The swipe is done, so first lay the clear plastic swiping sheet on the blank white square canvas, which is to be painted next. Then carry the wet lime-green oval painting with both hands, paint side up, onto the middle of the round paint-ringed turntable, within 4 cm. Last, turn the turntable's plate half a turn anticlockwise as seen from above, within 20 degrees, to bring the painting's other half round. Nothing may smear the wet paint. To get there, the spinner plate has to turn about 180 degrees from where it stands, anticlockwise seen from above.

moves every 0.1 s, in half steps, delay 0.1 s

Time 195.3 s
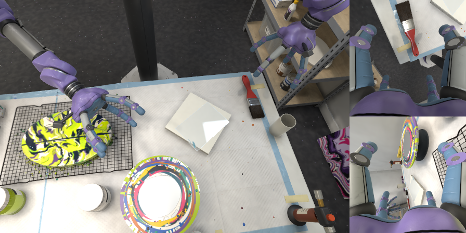C565 R458653308572530437524573563196t500392679i607500679m500608679r392500678 L602657380473595484422469446195t500610679i610500679m500390679r390500679

R394492488486498475500 L419492456480504537500
R389490490487496478500 L413490455479502539500
R385488494488494479500 L408488456478504540500
R382486499490492479500 L405486457479504543500
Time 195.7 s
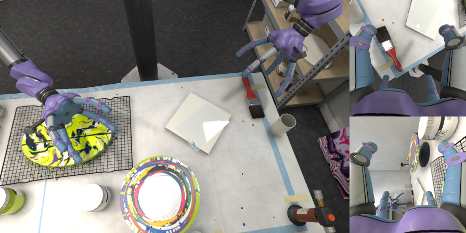C565 R436651305576511437535575556196t500392679i607500679m500608679r392500678 L584655370450582472432442455195t500610679i610500679m500390679r390500679

R382486504489492481500 L405484457479504543500
R382484508490492484500 L403482461479502543500
R381482515495492484500 L402482465479502543500
R383482520496492485500 L402486469479502543500
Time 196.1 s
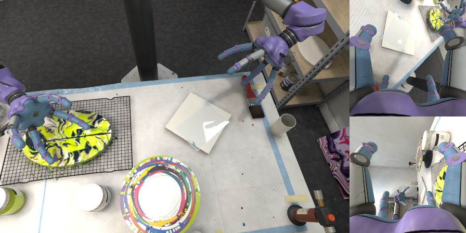C565 R412647306581497441542573554196t500392679i607500679m500608679r392500678 L562650361427557463453418467195t500610679i610500679m500390679r390500679

R386488526499494488500 L401488471479502543500
R393508536504494497500 L397490473480500541500
R400530544508494506500 L395498477481500542500
R410550551510494516500 L396516484484498541500
